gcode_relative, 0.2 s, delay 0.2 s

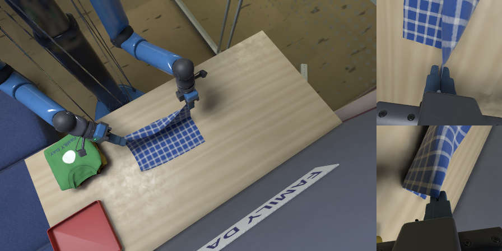R 418 -7 146, 56 52 -65, 34 57 75, 2. L 427 321 140, 23 -1 -97, -97 3 -23, 5. Base. Camera 721 128 993, -25 15 -96, 54 84 0

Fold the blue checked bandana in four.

T1 G91 G1 X-7.3 Y-0.7 Z0.5 A0.0 B0.1 C0.6 S0.6
T2 G91 G1 X-7.4 Y0.2 Z1.3 A0.1 B-0.7 C0.5 S1.6
